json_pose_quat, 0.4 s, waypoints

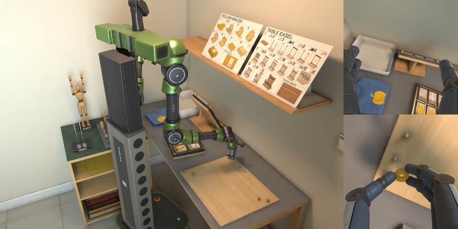R 451 -354 66, 8 -6 -100, -95 -30 -5, 14, tips 0 -16 145, 12 15 146, -12 15 146. L 474 323 516, 82 -18 -55, -14 -98 11, 126, tips 0 75 145, 12 -74 147, -12 -74 147. Base. Camera -790 -1274 1268, 54 67 -50, 77 -64 -3
{"right": {"position": [0.451, -0.354, 0.066], "rotation": [0.003, 0.804, -0.593, 0.050], "gripper": 0.014, "thumb": [0.000, -0.016, 0.145], "index": [0.012, 0.015, 0.146], "middle": [-0.012, 0.015, 0.146]}, "left": {"position": [0.474, 0.323, 0.516], "rotation": [0.082, 0.880, -0.038, 0.467], "gripper": 0.126, "thumb": [0.000, 0.075, 0.145], "index": [0.012, -0.074, 0.147], "middle": [-0.012, -0.074, 0.147]}, "base": [0.000, 0.000, 0.000]}

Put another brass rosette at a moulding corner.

{"right": {"position": [0.459, -0.207, 0.078], "rotation": [-0.015, 0.911, -0.405, 0.081], "gripper": 0.000, "thumb": [0.000, -0.010, 0.143], "index": [0.012, 0.009, 0.145], "middle": [-0.012, 0.009, 0.144]}, "left": {"rotation": [0.082, 0.879, -0.038, 0.467]}}
